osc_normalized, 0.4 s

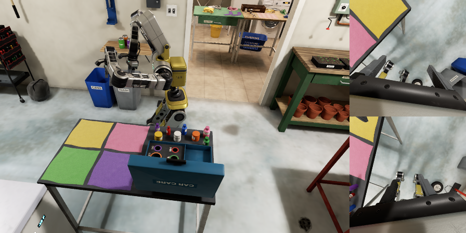R 278 3 243, 19 8 -98, 34 -94 0, 55. L 429 59 242, 20 7 -98, 34 -94 0, 110. Base. Camera 170 1414 1040, -12 -75 -65, -99 13 4

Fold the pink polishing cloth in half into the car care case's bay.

[0.000, 0.000, 0.000, 0.000, 0.000, 0.000, 0.00, 0.000, 0.000, 0.000, 0.000, -0.001, 0.007, -1.00, 0.234, 0.024, 0.328]
